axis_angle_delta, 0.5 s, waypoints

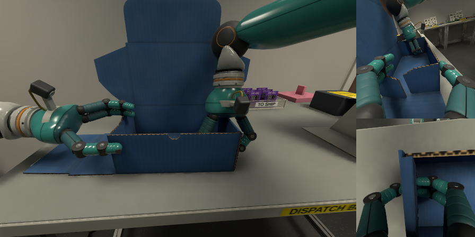R 446 -105 860, -26 -1 -97, -3 100 0, 5, tips 0 -14 126, 12 8 129, -12 8 126. L 443 114 934, 7 -99 -9, -97 -4 -25, 92, tips 0 56 146, 12 -53 147, -12 -55 146. Base. Head 0 25. Camera 196 0 1065, 91 0 -42, 0 -100 0

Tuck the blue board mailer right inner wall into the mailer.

right position: 0.1 0.0 -1.7; rotation: -0.04 0.98 0.20 1.3; gripper: 0.0; thumb: 0.0 0.6 -0.2; index: 0.0 -0.9 -0.3; middle: 0.0 0.1 0.1
left position: 0.9 0.2 -0.1; rotation: -0.08 1.00 0.02 2.4; gripper: 12.1; thumb: 0.0 1.4 0.0; index: 0.0 -1.5 -0.1; middle: 0.0 -1.6 0.0
base: 0.0 0.0 0.0
head: -0.1 0.0
